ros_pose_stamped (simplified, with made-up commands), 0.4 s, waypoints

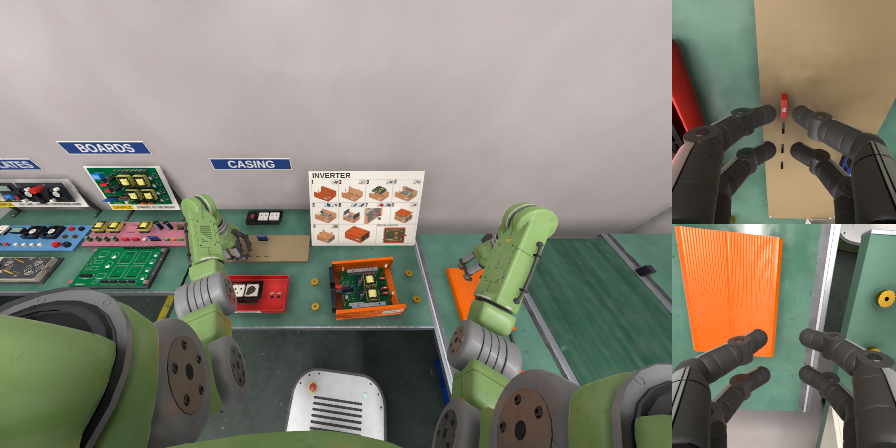R 474 -384 956, 0 0 -100, -20 98 0, 26, tips 19 -21 147, 18 21 146, -18 21 146, -18 -21 146. L 507 413 861, 2 -21 -98, 99 13 -1, 12, tips 19 14 146, 18 -14 146, -18 -14 147, -18 14 147. Base. Head 7 52. Camera 109 9 1602, 61 7 -79, 12 -99 0
right_pose: {position: {x: 0.4741, y: -0.3837, z: 0.9556}, orientation: {x: -0.102, y: 0.995, z: 0.000, w: 0.001}}
right_gripper: {position: 0.0259}
right_thumb: {thumb_x: 0.0186, thumb_y: -0.0210, thumb_z: 0.1469}
right_index: {index_x: 0.0184, index_y: 0.0209, index_z: 0.1464}
right_middle: {middle_x: -0.0184, middle_y: 0.0210, middle_z: 0.1464}
right_ring: {ring_x: -0.0184, ring_y: -0.0208, ring_z: 0.1463}
left_pose: {position: {x: 0.5074, y: 0.4126, z: 0.8610}, orientation: {x: 0.657, y: 0.746, z: -0.071, w: 0.077}}
left_gripper: {position: 0.0124}
left_thumb: {thumb_x: 0.0186, thumb_y: 0.0140, thumb_z: 0.1462}
left_index: {index_x: 0.0184, index_y: -0.0144, index_z: 0.1464}
left_middle: {middle_x: -0.0184, middle_y: -0.0144, middle_z: 0.1467}
left_ring: {ring_x: -0.0184, ring_y: 0.0140, ring_z: 0.1468}
base: {forward: 0.0000, left: 0.0000, turn_left: 0.000}
head: {pan: 0.119, tilt: 0.902}

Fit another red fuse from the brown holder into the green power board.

right_pose: {position: {x: 0.4740, y: -0.3835, z: 0.9557}, orientation: {x: -0.102, y: 0.995, z: 0.000, w: 0.001}}
right_gripper: {position: 0.0264}
right_thumb: {thumb_x: 0.0186, thumb_y: -0.0212, thumb_z: 0.1470}
right_index: {index_x: 0.0184, index_y: 0.0208, index_z: 0.1466}
right_middle: {middle_x: -0.0184, middle_y: 0.0213, middle_z: 0.1465}
right_ring: {ring_x: -0.0184, ring_y: -0.0211, ring_z: 0.1464}
left_pose: {position: {x: 0.5071, y: 0.4124, z: 0.8532}, orientation: {x: 0.657, y: 0.746, z: -0.070, w: 0.077}}
left_gripper: {position: 0.0121}
left_thumb: {thumb_x: 0.0186, thumb_y: 0.0142, thumb_z: 0.1462}
left_index: {index_x: 0.0184, index_y: -0.0135, index_z: 0.1460}
left_middle: {middle_x: -0.0184, middle_y: -0.0147, middle_z: 0.1468}
left_ring: {ring_x: -0.0184, ring_y: 0.0137, ring_z: 0.1467}
base: {forward: -0.0001, left: -0.0001, turn_left: 0.000}
